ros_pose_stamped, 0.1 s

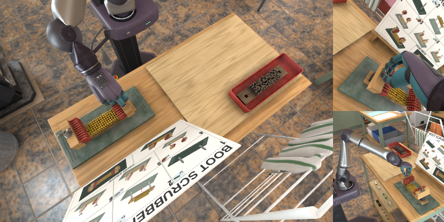R 510 -245 138, 3 0 -100, 99 10 3, 8, tips 15 34 124, 24 57 125, 7 57 125, -10 43 56, -22 42 51. Base. Camera 783 -242 660, -26 19 -95, 57 82 1
pose: {position: {x: 0.5104, y: -0.2452, z: 0.1383}, orientation: {x: 0.670, y: 0.742, z: 0.011, w: 0.012}}
gripper: {position: 0.0080}
thumb: {thumb_x: 0.0147, thumb_y: 0.0343, thumb_z: 0.1243}
index: {index_x: 0.0240, index_y: 0.0571, index_z: 0.1250}
middle: {middle_x: 0.0068, middle_y: 0.0574, middle_z: 0.1254}
ring: {ring_x: -0.0100, ring_y: 0.0434, ring_z: 0.0555}
little: {little_x: -0.0216, little_y: 0.0415, little_z: 0.0511}
base: {forward: 0.0000, left: 0.0000, turn_left: 0.000}

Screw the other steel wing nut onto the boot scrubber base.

pose: {position: {x: 0.5103, y: -0.2445, z: 0.1376}, orientation: {x: 0.670, y: 0.742, z: 0.011, w: 0.011}}
gripper: {position: 0.0041}
thumb: {thumb_x: 0.0146, thumb_y: 0.0353, thumb_z: 0.1243}
index: {index_x: 0.0240, index_y: 0.0651, index_z: 0.1270}
middle: {middle_x: 0.0068, middle_y: 0.0594, middle_z: 0.1254}
ring: {ring_x: -0.0100, ring_y: 0.0404, ring_z: 0.0585}
little: {little_x: -0.0212, little_y: 0.0415, little_z: 0.0511}
base: {forward: -0.0002, left: 0.0001, turn_left: 0.000}
